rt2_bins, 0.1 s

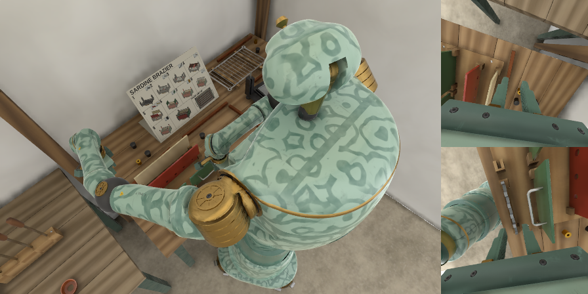R 266 29 940, -1 1 -100, 100 0 -1, 31. L 563 343 994, 0 0 -100, 100 10 0, 25. Base. Camera -97 340 1912, 39 -35 -85, -71 -70 -4

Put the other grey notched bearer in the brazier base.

0 127 132 122 128 128 128 184 128 128 128 128 128 128 197 128 128 128
